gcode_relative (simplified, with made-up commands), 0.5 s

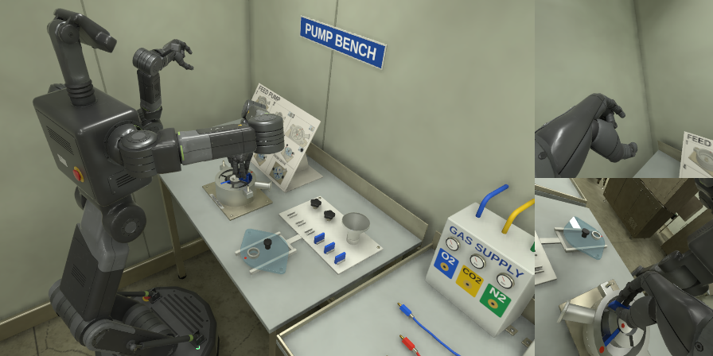R 385 -194 119, 0 0 -100, -97 -25 0, 3, tips 15 38 124, 23 56 125, 7 56 125, -10 42 56, -22 42 51. L 468 159 428, 76 0 -64, -49 -64 -59, 34, tips 15 -13 124, 15 -81 126, 6 -43 74, -10 -41 66, -21 -39 60. Base. Camera -375 -1004 910, 60 55 -59, 68 -74 0

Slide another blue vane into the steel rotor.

T1 G91 G1 X0.1 Y-0.3 Z-5.3 A-0.3 B-0.3 C0.0 S0.0
T2 G91 G1 X0.0 Y0.0 Z0.0 A0.0 B0.0 C0.0 S33.4
